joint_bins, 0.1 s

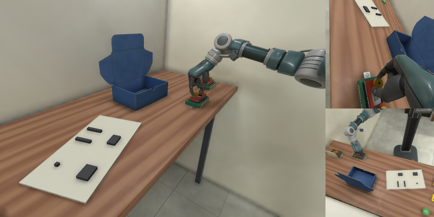R joints -3 64 19 76 90 -77 -57, 438 -536 63, -2 -1 -100, 82 58 -2, 10, tips 15 29 125, 15 64 126, 6 45 64, -10 43 57, -22 41 52. Torso joints 726. Base. Camera 346 188 345, 28 -84 -46, -94 -34 5

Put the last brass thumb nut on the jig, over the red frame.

129 128 127 128 128 128 126 0 128 128 128 128 128 128 128 128 128 128 127 129 128 128 128 128 128 128 128
